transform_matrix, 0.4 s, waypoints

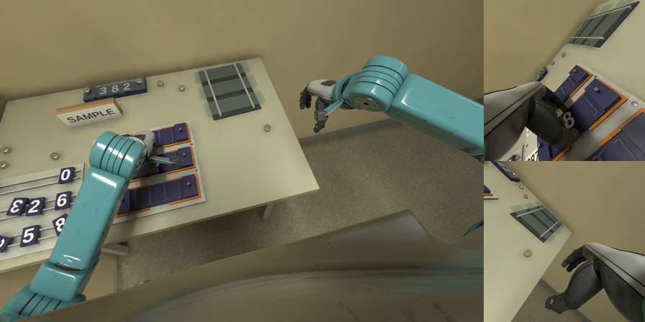R 456 -289 98, 0 0 -100, 100 0 0, 66, tips 15 6 125, 21 87 125, 4 87 125. L 466 138 31, -2 8 -100, -100 -1 2, 26, tips 15 -18 124, 15 -74 125, 6 -43 71. Base. Camera 134 -17 556, 46 -12 -88, -25 -97 0
right matrix: -0.002 1.000 -0.001 0.456 1.000 0.002 -0.003 -0.289 -0.003 -0.001 -1.000 0.098; gripper: 0.066; thumb: 0.015 0.006 0.125; index: 0.021 0.087 0.125; middle: 0.004 0.087 0.125
left matrix: 0.005 -1.000 -0.023 0.466 -0.997 -0.007 0.081 0.138 -0.082 0.022 -0.996 0.031; gripper: 0.026; thumb: 0.015 -0.018 0.124; index: 0.015 -0.074 0.125; middle: 0.006 -0.043 0.071
base: 0.000 0.000 0.000

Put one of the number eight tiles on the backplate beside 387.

right matrix: -0.002 1.000 -0.001 0.455 1.000 0.002 -0.003 -0.288 -0.003 -0.001 -1.000 0.098; gripper: 0.067; index: 0.021 0.088 0.125
left matrix: -0.005 -1.000 0.026 0.464 -1.000 0.005 0.017 0.140 -0.017 -0.026 -1.000 0.029; gripper: 0.022; thumb: 0.016 -0.021 0.124; index: 0.015 -0.071 0.125
base: 0.000 0.000 -0.001
